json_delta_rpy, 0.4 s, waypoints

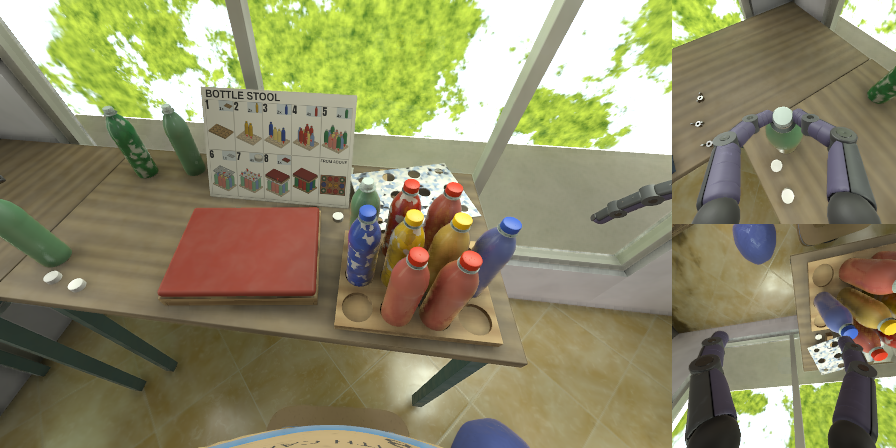R 331 -403 1128, 14 -5 -99, 29 96 0, 126, tips 0 -74 146, 0 74 147. L 462 718 1021, 46 62 -64, 80 -59 0, 19, tips 0 17 146, 0 -19 146. Base. Head 2 49. Camera 96 4 1394, 65 3 -76, 4 -100 0

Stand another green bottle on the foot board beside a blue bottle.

{"right": {"position": {"x": 0.1, "y": 0.3, "z": 0.1}, "rotation": {"roll": 0.1, "pitch": 0.0, "yaw": 0.0}, "thumb": {"thumb_x": 0.0, "thumb_y": 0.1, "thumb_z": 0.0}, "index": {"index_x": 0.0, "index_y": -0.1, "index_z": 0.0}}, "left": {"position": {"x": -0.4, "y": -0.7, "z": 23.5}, "rotation": {"roll": -0.6, "pitch": 0.1, "yaw": 0.0}, "grip": 0.04, "thumb": {"thumb_x": 0.0, "thumb_y": -9.1, "thumb_z": -3.1}, "index": {"index_x": 0.0, "index_y": 13.5, "index_z": -4.7}}, "base": {"forward": -0.1, "left": 0.0, "turn_left": 0.0}}
